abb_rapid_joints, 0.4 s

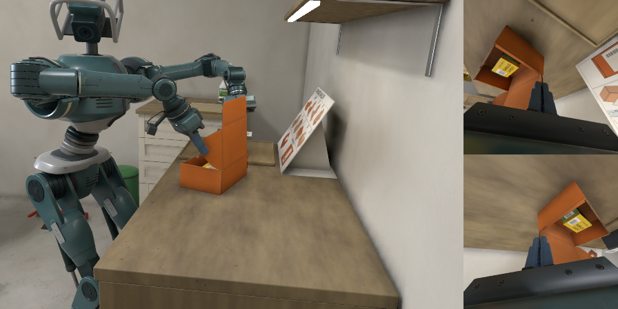R joints 108 48 -106 97 -76 53 -9, 556 -153 142, 36 43 -83, -81 58 -6, 2. L joints 107 48 -103 99 -80 53 -4, 551 138 145, 38 -43 -82, 80 60 6, 2. Torso joints 367. Base. Camera 1063 -1116 449, -38 88 -28, 91 41 5
T_ROB_R: MoveAbsJ [108.3,48.3,-105.6,97.1,-76.1,52.6,-9.5], vmax, fine, tool0;
T_ROB_R: g_MoveTo 2.3;
T_ROB_L: MoveAbsJ [107.0,47.5,-103.1,99.2,-80.0,53.0,-3.9], vmax, fine, tool0;
T_ROB_L: g_MoveTo 2.3;
Set_torso [367.3];
Set_base [0.0,0.0,0.0];

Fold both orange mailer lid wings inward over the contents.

T_ROB_R: MoveAbsJ [112.9,48.2,-111.0,109.5,-97.1,49.0,27.8], vmax, fine, tool0;
T_ROB_R: g_MoveTo 0.1;
T_ROB_L: MoveAbsJ [110.7,47.0,-107.7,110.9,-101.3,51.4,33.3], vmax, fine, tool0;
T_ROB_L: g_MoveTo 0.0;
Set_base [0.0,-0.2,0.0];
